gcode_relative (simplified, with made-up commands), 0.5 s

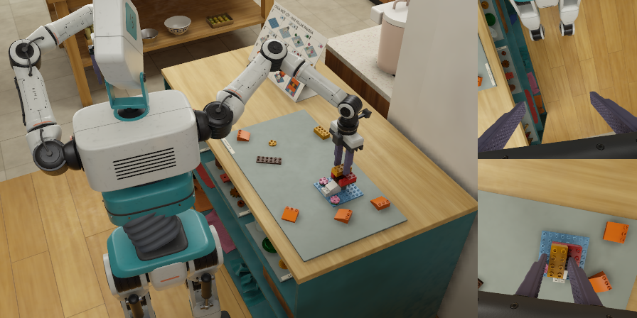R 11 -667 902, 0 0 -100, -99 -14 0, 41. L 440 -6 1172, 0 0 -100, 0 100 0, 128. Base. Camera -1179 69 2165, 71 -22 -67, -32 -95 -3

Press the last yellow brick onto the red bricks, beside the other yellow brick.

T1 G91 G1 X64.9 Y-14.5 Z23.8 A0.1 B0.3 C1.0 S74.4
